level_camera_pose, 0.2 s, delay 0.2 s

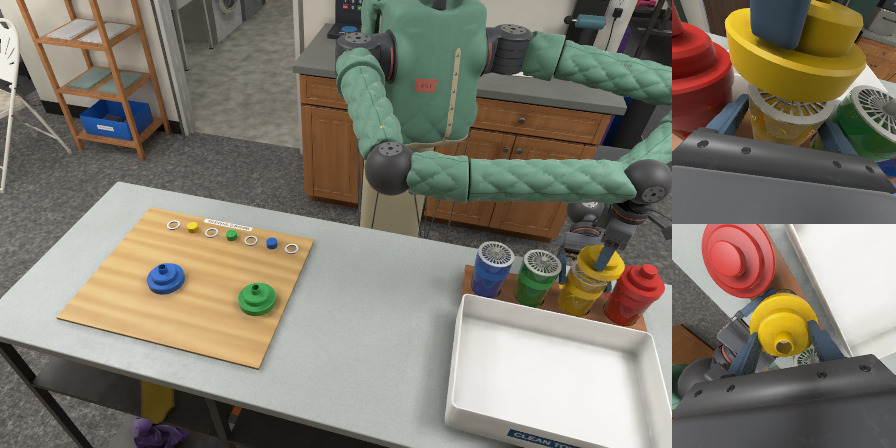R 612 769 744, 0 100 0, -60 0 -80, 65. L 606 871 748, -24 34 -91, -97 0 25, 92. Base. Camera 987, 1 67 74, 100 -1 0
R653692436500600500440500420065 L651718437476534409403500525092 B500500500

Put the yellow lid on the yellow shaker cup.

R651696437500600500440500420055
